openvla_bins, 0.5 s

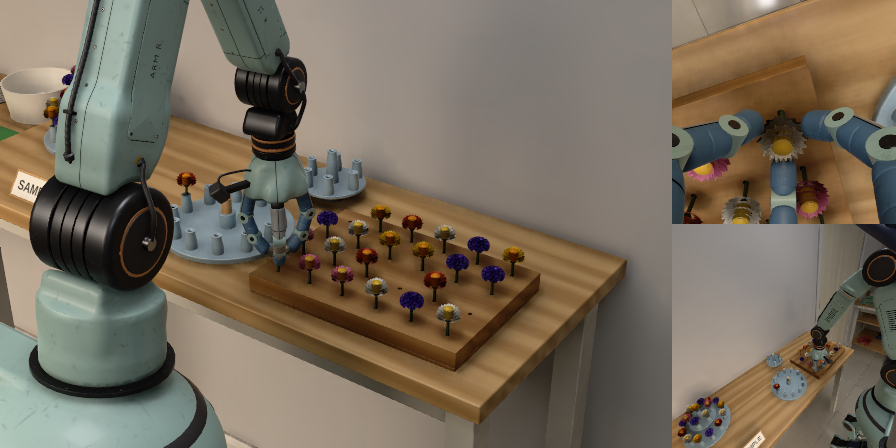R -82 33 1590, 1 88 48, -10 -48 87, 29, tips 0 -23 147, 19 10 147, -20 11 147. Base. Camera 1713, -1 -88 -48

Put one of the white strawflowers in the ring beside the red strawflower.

123 101 119 128 128 128 23 128 130 127 126 127 127 130 127 127 128 128 128
